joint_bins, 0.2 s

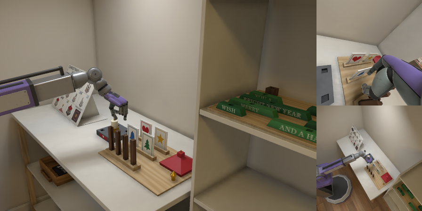R joints -6 98 135 -25 -69 44, 759 17 960, 1 0 -100, 82 -57 1, 12, tips 15 26 122, 15 69 123, 6 36 86, -8 31 78, -18 33 70. Torso joints 578. Base. Camera 371 -1199 1494, 41 84 -35, 90 -43 1

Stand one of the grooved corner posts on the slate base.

136 129 128 132 131 92 38 128 125 128 128 131 128 128 128 128 128 128 128 128 128 128 128 128 128 128
